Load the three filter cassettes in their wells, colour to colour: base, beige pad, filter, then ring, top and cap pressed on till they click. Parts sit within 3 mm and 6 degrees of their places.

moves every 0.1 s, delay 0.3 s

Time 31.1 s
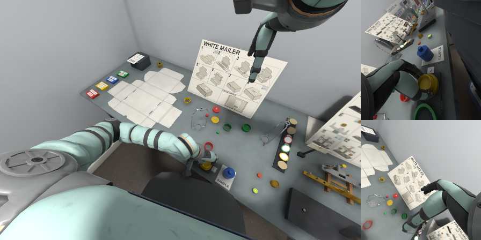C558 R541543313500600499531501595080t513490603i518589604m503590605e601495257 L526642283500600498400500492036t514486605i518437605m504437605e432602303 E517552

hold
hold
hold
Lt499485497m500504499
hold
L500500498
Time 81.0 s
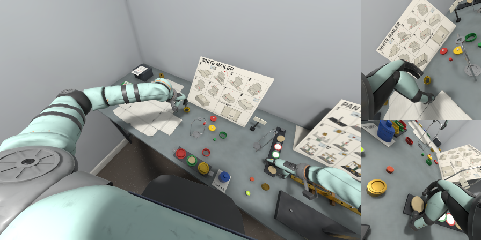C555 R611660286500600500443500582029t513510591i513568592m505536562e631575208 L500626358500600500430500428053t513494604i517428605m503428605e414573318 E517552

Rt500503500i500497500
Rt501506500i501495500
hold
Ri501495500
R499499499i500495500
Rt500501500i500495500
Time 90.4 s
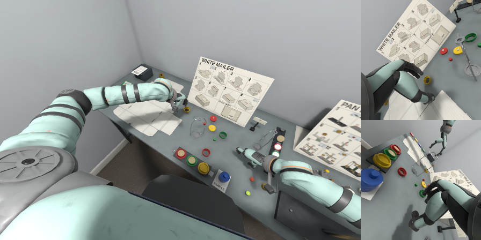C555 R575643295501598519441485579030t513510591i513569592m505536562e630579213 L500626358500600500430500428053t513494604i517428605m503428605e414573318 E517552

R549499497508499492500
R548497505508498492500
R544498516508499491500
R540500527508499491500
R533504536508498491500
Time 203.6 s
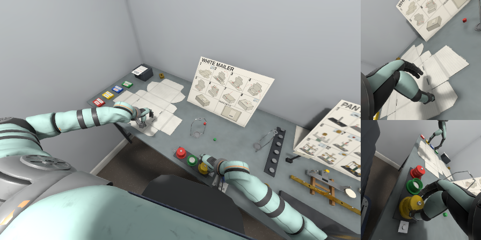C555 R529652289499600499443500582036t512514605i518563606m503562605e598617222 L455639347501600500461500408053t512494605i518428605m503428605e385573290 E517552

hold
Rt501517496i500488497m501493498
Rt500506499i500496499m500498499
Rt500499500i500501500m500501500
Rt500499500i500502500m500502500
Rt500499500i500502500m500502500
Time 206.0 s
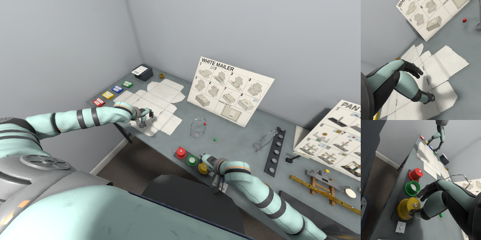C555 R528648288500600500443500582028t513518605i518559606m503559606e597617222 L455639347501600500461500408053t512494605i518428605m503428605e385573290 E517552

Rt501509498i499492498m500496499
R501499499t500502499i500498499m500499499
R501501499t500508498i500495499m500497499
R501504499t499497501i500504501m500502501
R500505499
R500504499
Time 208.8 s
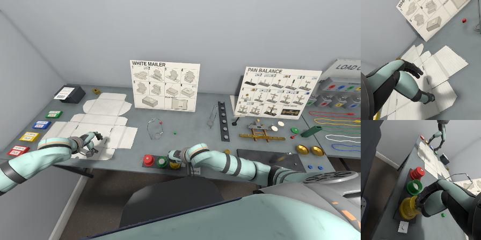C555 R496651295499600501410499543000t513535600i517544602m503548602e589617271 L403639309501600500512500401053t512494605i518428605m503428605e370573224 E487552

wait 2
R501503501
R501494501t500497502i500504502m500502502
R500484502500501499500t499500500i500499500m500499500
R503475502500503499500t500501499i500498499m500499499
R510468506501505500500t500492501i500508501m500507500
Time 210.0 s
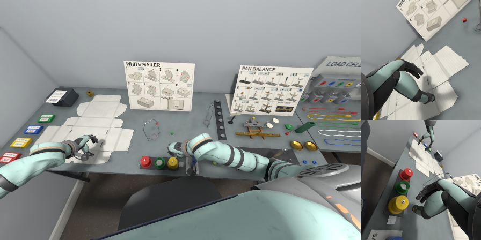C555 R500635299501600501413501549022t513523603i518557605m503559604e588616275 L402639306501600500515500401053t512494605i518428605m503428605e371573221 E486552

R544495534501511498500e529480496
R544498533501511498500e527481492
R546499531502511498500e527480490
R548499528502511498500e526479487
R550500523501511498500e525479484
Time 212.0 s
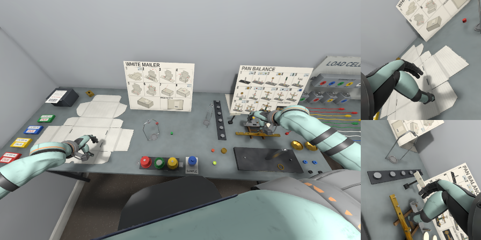C555 R599631336513599502469502595052t512507604i518572605m503572605e631577247 L401639306501600500515500401053t512494605i518428605m503428605e370573221 E486552

hold
hold
R499498499
R498498499
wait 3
B499496500
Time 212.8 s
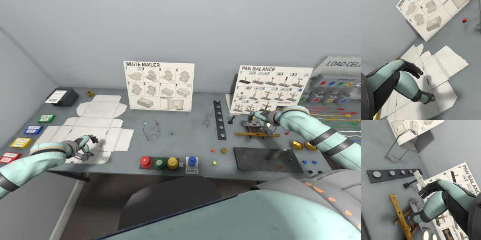C555 R599631336513599502469502595052t512507604i518572605m503572605e631578247 L401639306501600500515500401053t512494605i518428605m503428605e370573221 E486552

B495485500
B490470500
B486458500
B484452499
R506501499 B484452499
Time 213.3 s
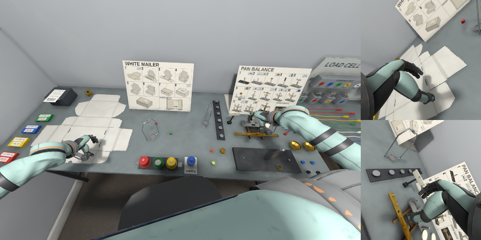C555 R600631336514599502469502595052t512507604i518572605m503572605e632578247 L403640306502600500515500401053t512494605i518428605m503428605e372573220 E486552

B486458500
B490470500
B496486500
hold
hold
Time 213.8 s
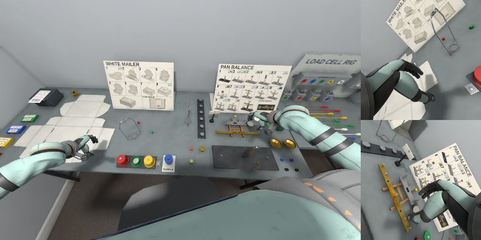C555 R598632337512599502469502595052t512507604i518572605m503572605e625578247 L400638306500600500515500401053t512494605i518428605m503428605e365573221 E486552

hold
hold
L506496499500500501500
hold
hold
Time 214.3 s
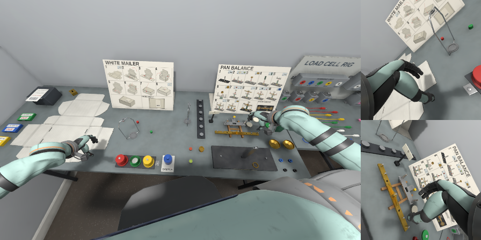C555 R600631336514599502469502595052t512507604i518572605m503572605e632578247 L402640306501600500515500401053t512494605i518428605m503428605e372573220 E486552

hold
R506499503500502499500
R517501506500503499500
R527504510501505499500
R534506513501507499500
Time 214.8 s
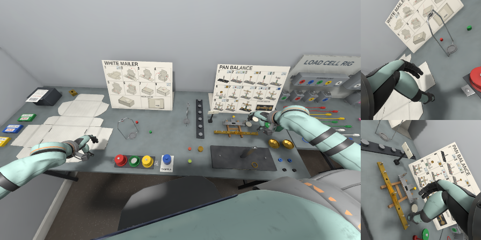C555 R599632337513599502469502595052t512507604i518572605m503572605e631578247 L401639306500600500515500401053t512494605i518428605m503428605e370573221 E486552

R538506515501508499500
R541506515501508498500
R541507516501508498500
R541509516501509498500
R540512516501509498500
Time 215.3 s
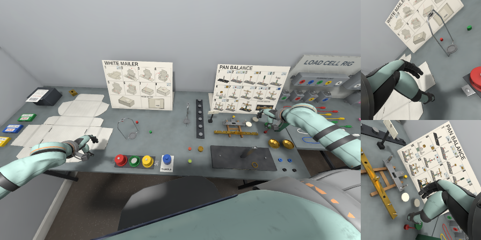C555 R616635344515599501480502598052t512507604i518572605m503572605e630578250 L401639306500600500515500401053t512494605i518428605m503428605e370573221 E486552

R538516515501508498500e491515516
R531520512501508498500
R523522508501507498500
R513520504501505498500
R505515501501503499500
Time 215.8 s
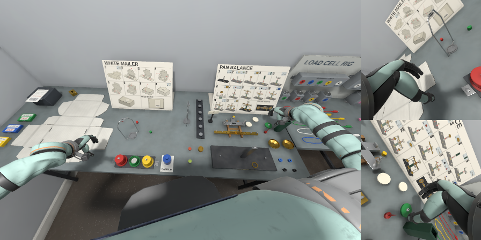C555 R638643353517598500496501600052t512507604i518572605m503572605e628582258 L401639306500600500515500401053t512494605i518428605m503428605e370573221 E486552

R501507500
R500501499500501499500
hold
hold
R499509500
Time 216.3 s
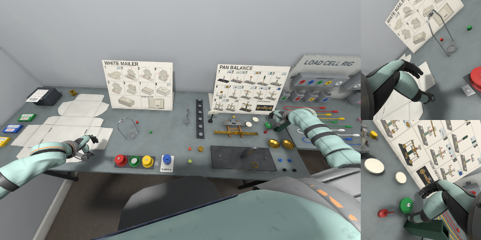C555 R644651355519598500503500600052t512507604i518572605m503572605e624588262 L401639306500600500515500401053t512494605i518428605m503428605e370573221 E486552

R499518500
R499518500
R499513499
R500508498
R500505499
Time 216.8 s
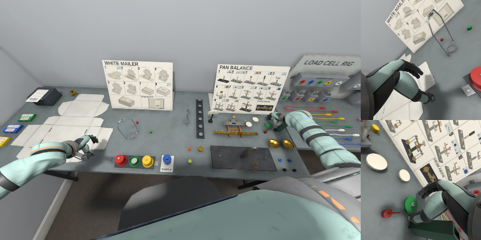C555 R643657355519598499503500600052t512507604i518572605m503572605e622590264 L401639306500600500515500401053t512494605i518428605m503428605e370573221 E486552

hold
R500499499
Rt500504500i500497500m500497500
Rt500506500i500495500m500495500
Ri500495500m500495500
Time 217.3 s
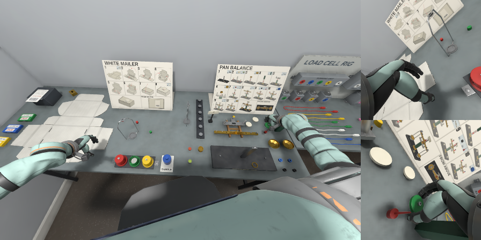C555 R643661355519598499503500600052t512507604i518572605m503572605e620593265 L401639306500600500515500401053t512494605i518428605m503428605e370573221 E486552

Rt500505500i500495500m500495500
Rt500504500i500495500m500495500
Rt500504500i500495500m500495500
Rt500499500i500501500m500494500
Rt501507499i500496499m500498499
Rt501516497i500491498m500496498
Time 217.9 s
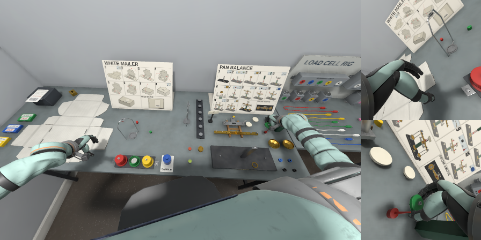C555 R643661355519598499503500600040t513513604i518566605m503565606e620593265 L401639306500600500515500401053t512494605i518428605m503428605e370573221 E486552

Rt502524495i500486498m500495498
Rm500494498
Rt501522495i499485497m500492498
hold
hold
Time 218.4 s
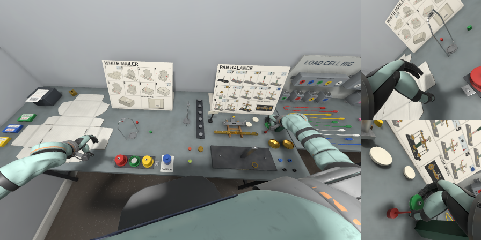C555 R643661355519598499503500600036t513515604i518564605m503563605e620593265 L401639306500600500515500401053t512494605i518428605m503428605e370573221 E486552

R500493499
R500486499
R500477499
R498470499
R490467499500498501500
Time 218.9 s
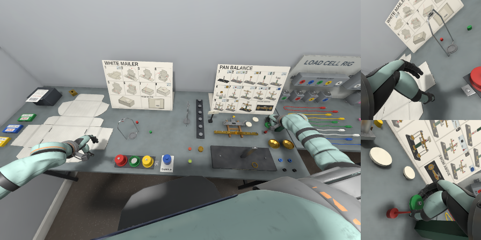C555 R643660355519598499503500600036t512515604i517564605m503563605e620592265 L401639306500600500515500401053t512494605i518428605m503428605e370573221 E486552

R480466498500497501500
R469465498500496501500
R462464498500495501500
R458465498499494501500
R456466498499493501500
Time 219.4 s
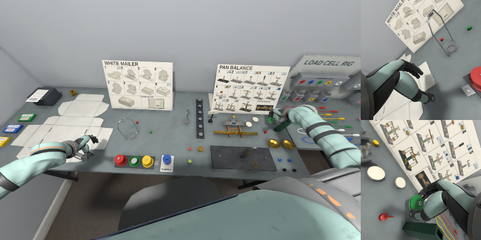C555 R639645355519598500501500600036t512515604i517564605m503563605e626585260 L401639306500600500515500401053t512494605i518428605m503428605e370573221 E486552

R455468498500493501500
R454470496500493501500e503490505
R453471495499493501500e501493508
R453471495499493501500e501490512
R452471495500493502500
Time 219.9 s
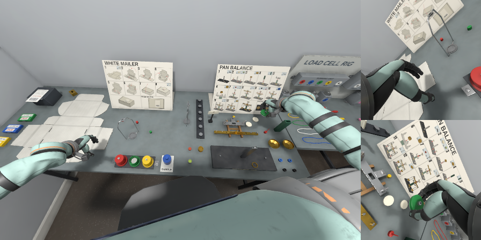C555 R616627354518598501490500599036t512515604i517564605m503563605e629577259 L401639306500600500515500401053t512494605i518428605m503428605e370573221 E486552

R453471495500493502500
R453471495499493501500
R453470496499493501500
R453470496500493502500
R453470496500493502500e489491531
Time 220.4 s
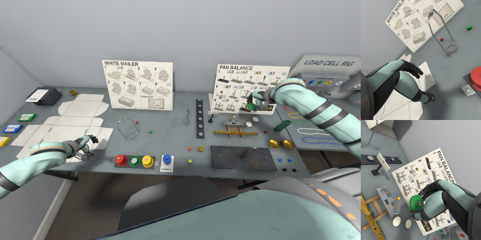C555 R591612352517598503477501597036t512515604i517564605m503563605e630571266 L401639306500600500515500401053t512494605i518428605m503428605e370573221 E486552

R453471496499493501500e486495534
R452472496499493501500e482496537
R451476495500493502500e478498537
R449480492500493502500e473501538
R448484490499494501500e470502539
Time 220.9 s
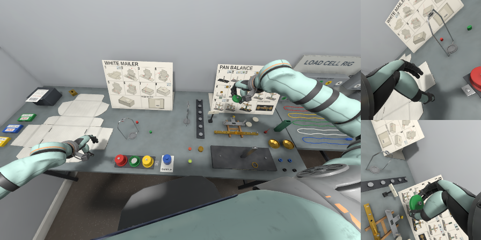C555 R565597350516599504465502594036t512515604i517564605m503563605e625565282 L402639306500600500515500401053t512494605i518428605m503428605e371573221 E486552

R448489488499494501500e467503537
R448494487500494502500e465505533
R448497486500495502500e461506531
R449502485499495501500e459509528
R450506484499494501500e457510524
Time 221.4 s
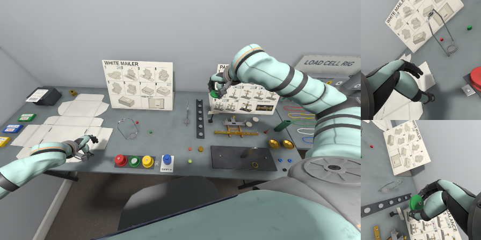C555 R537588345514599505454502589036t512515604i517564605m503563605e611565303 L402639306500600500515500401053t512494605i518428605m503428605e371573220 E486552

R452511482500494501500e458513518
R454516479500494502500e459518512
R457520477500494502500
R460525476500493501500
R463527475500493501500
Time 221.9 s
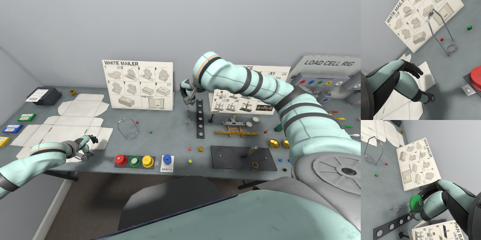C555 R509591337512599506445502583036t512515604i517564605m503563605e588569318 L402639306500600500515500401053t512494605i518428605m503428605e371573220 E486552

R465530475499493502500
R466532476499493502500
R467532477500493501500
R467532476500492501500
R467532476500492502500
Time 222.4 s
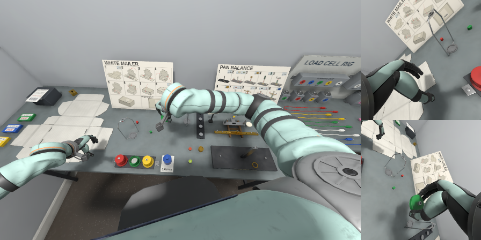C555 R486605325510599507435502576036t512515604i517564605m503563605e568581319 L402639306500600500515500401053t512494605i518428605m503428605e371573220 E486552

R467532475499493502500
R467531475499493501500
R466531475500493501500
R467531475500493502500
R471528477500493502500
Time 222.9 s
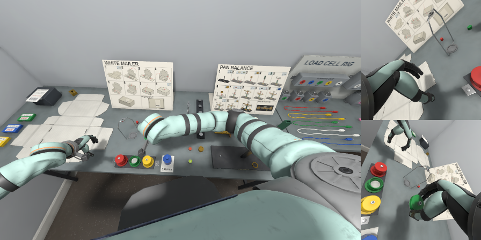C555 R467624312508599507425501566036t512515604i517564605m503563605e552593312 L402639306500600500515500401053t512494605i518428605m503428605e371573220 E486552

R475524481500494501500
R481519486499496501500
R488513491499497501500
R495506496
hold
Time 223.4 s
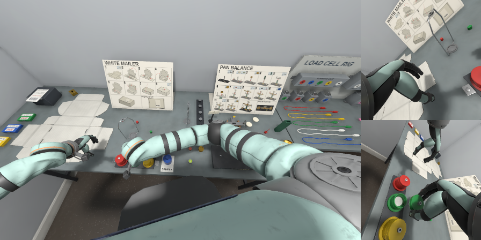C555 R449640299506599508417500556036t512515604i517564605m503563605e538599304 L402639306500600500515500401053t512494605i518428605m503428605e371573220 E486552

hold
hold
hold
hold
R502498500
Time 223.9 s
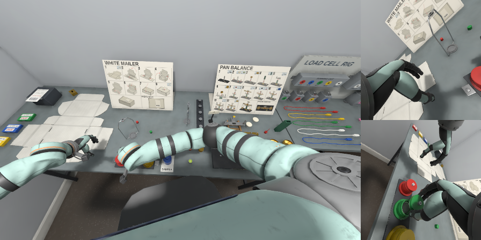C555 R445644297505600507416500554036t512515604i517564605m503563605e535599302 L402639306500600500515500401053t512494605i518428605m503428605e371573220 E486552

R503498500
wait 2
Rt500522495m501493499
hold
R501503499
R501510498
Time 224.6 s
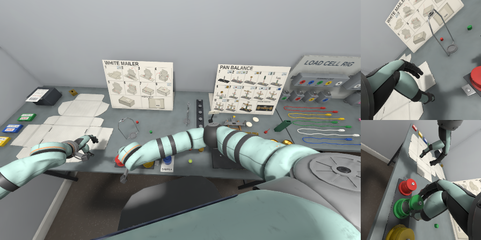C555 R446644297505600507416500554036t512515604i517564605m503563605e535600302 L402639306500600500515500401053t512494605i518428605m503428605e371573220 E486552

R501513498
R501511499t503522495
R501507499e499499501
R502503500
R502501501
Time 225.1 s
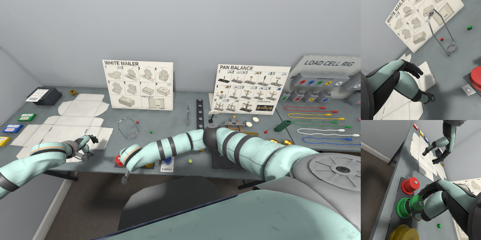C555 R446648297505600507416500554036t510515604i517563605m503563606e535601301 L402639306500600500515500401053t512494605i518428605m503428605e371573220 E486552

R502500501501500500500
R502500501502500499500
R501501499504500497500
R500501498505500497500
R500501497505500497500t504522495
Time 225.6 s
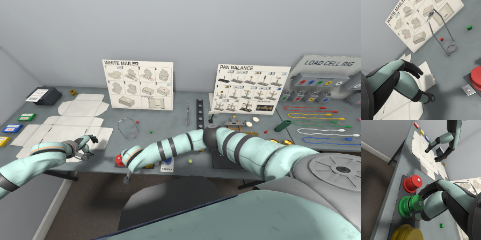C555 R446651297505600508416500554036t511515604i517563605m503563606e536600301 L402639306500600500515500401053t512494605i518428605m503428605e371573220 E486552

R501501498504500498500
hold
R501499499
hold
hold
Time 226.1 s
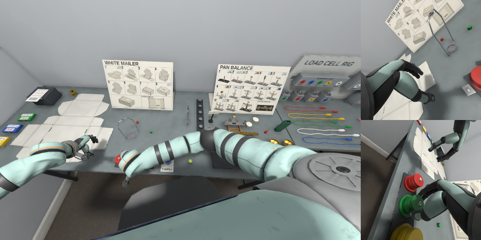C555 R446652297510598516416500554036t512515604i517563605m503563606e533601300 L402639306500600500515500401053t512494605i518428605m503428605e371573221 E486552

Rt501512498i500493499m500496499
R501497499t499500500i500500501m500500501
R501492499t500499500i500501500m500501500
R501488500499500500500t500498500i500501500m500502500
R502489500495500503500t500498500i500502499m500502499
R503492500492500506500t500498500i500503500m500503500
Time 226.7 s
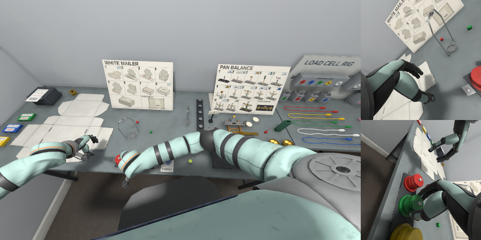C555 R446651297510598516416500554038t512513605i518565606m503564606e533601299 L402639306500600500515500401053t512494605i518428605m503428605e371573220 E486552

R503495501490500507500t500497500i500503500m500503500
R502497500490500506500t500498500i500501500m500503500
R501498500494500504500
Rt501500500m500500499
hold
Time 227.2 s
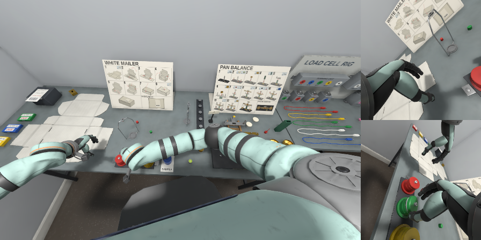C555 R446648297502600503416500554045t512510605i518568605m503567606e537601302 L402639306500600500515500401053t512494605i518428605m503428605e371573220 E486552

Rt500503500i500497500m500497500
Rt500509500i500492500m500492500
Rt500512500i500488500m500488500
Rt500512500i500489500m500488500
Rt500502500i500499500m500499500
Rt501509498i500494499m500497499
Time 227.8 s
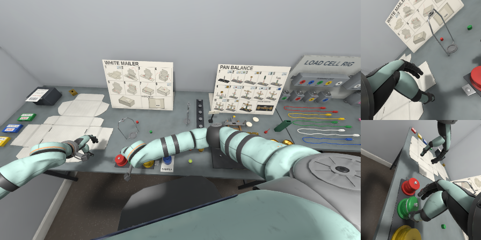C555 R446648297500600500416500554040t513512605i518565605m503565605e539601302 L402639306500600500515500401053t512494605i518428605m503428605e371573220 E486552

Rt500503500i500498500m500498500
Rt500506498i500495499m500496499
Rt500499500i500500501m500499500
Rt500503500i500498500m500499500
R502499500t501510498i500493498m500497499
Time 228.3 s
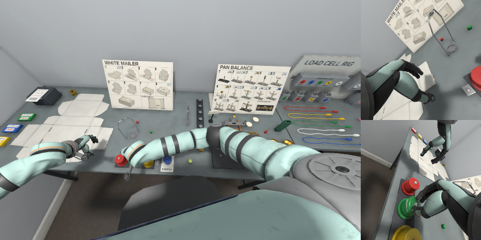C555 R446648297500600500416500554017t513525604i518554605m503556605e539601302 L402639306500600500515500401053t512494605i518428605m503428605e371573220 E486552

R502502500t500499500i500499499m500499500
R501504499t500497501i500503501
R501504499m500501501
R501505499t499495501
R502507500t500495501i500504501
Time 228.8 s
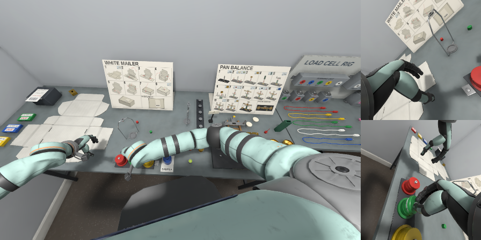C555 R446649297500600500416500554008t513530603i518550604m503552604e539601302 L402639306500600500515500401053t512494605i518428605m503428605e371573220 E486552

R502509500t500494501i500505501
R502511500t500494502i501506502
R502513499t500493502i501507502
R502514499
R502516499t500492502i501508502
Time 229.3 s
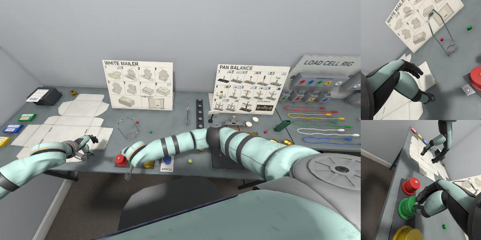C555 R445649297499600500416499554011t512528603i517550604m503553605e538601302 L402639306500600500515500401053t512494605i518428605m503428605e371573221 E486552

Ri501509503
Rt501491503
Rt501490503i501510503
Rt501489503i501511503
R502515499i501512503
R502509499t501488503e499500500
R502503499t501487503i501513503
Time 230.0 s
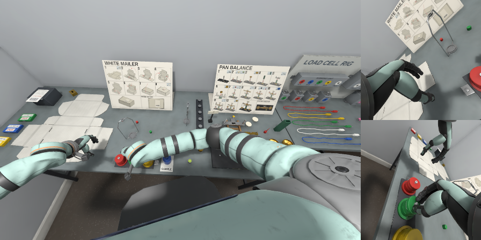C555 R445649298499600500416499554011t512528604i517550605m503553605e537601303 L401639306500600500515500401053t512494605i518428605m503428605e370573221 E486552

R502501500t501485502
Ri501511501
R503503501i501506500
R504501501t501496500i501501499
Rt500501500i500494499m500501500
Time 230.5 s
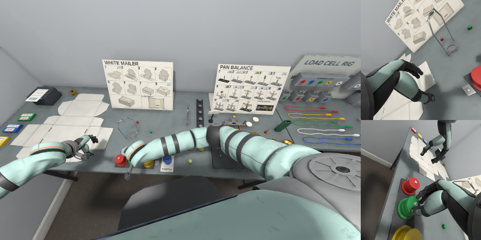C555 R446649297500600500416500554024t513520606i518560607m503553605e539600303 L402639306501600500515500401053t512494605i518428605m503428605e371573220 E486552

Rt499508499i499491499
Rt499509499i499491499
Rt500509498i499493498
Rt501510497i499492497m500498499
Ri499492498
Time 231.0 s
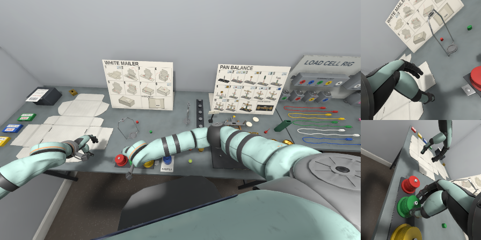C555 R447649298500600500416500554025t513519606i518559606m503553605e539601303 L402639306500600500515500401053t512494605i518428605m503428605e371573221 E486552

R502497499
R501495499m500499500
R500495497
R499497496t500502500
R499501497t499495502i500502501m500502501
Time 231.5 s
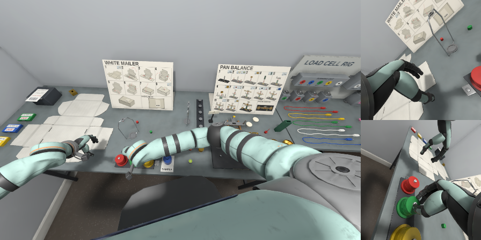C555 R447648298500600500416500554012t514529603i518556605m503552604e540600303 L402639306500600500515500401053t512494605i518428605m503428605e371573220 E486552

R500503498
hold
hold
R502501500
R503503500
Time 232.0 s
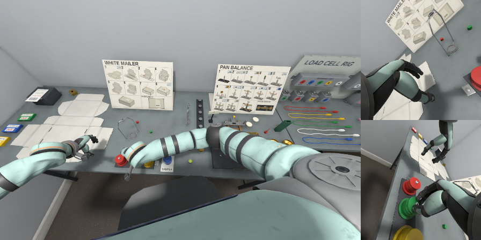C555 R446649297500600500416500554014t513527604i517553605m503553605e538601302 L402639306500600500515500401053t512494605i518428605m503428605e371573220 E486552

R503505500
R502506500
R502508500
R502510500
R502512500t500499500
R502513500i501501500
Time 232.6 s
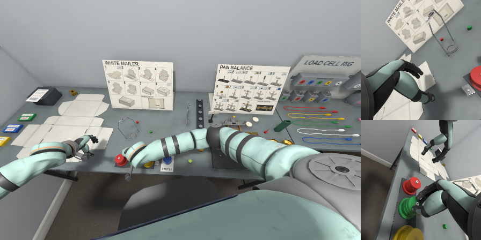C555 R446649297499600500416499554015t513526604i518553605m503553605e538601303 L402639306500600500515500401053t512494605i518428605m503428605e371573221 E486552

R502514500
hold
hold
R502505500t500496501i501504501m500504501
R502496500t500494501i501507501m500506501
R502485500t499492502i500507501m500507501
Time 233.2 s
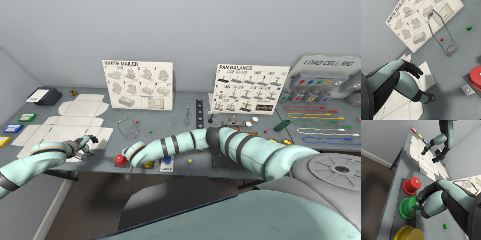C555 R445650297499600500416499554016t513525604i518553605m503553605e537601303 L401639306500600500515500401053t512494605i518428605m503428605e370573221 E486552

R503475500t499496500i500504500m500504500
R505465502t500499500i499500500m500500499e501488511
R508457506t500502499e502484515
R513455514m500499500e508482518
R519458522i500499500
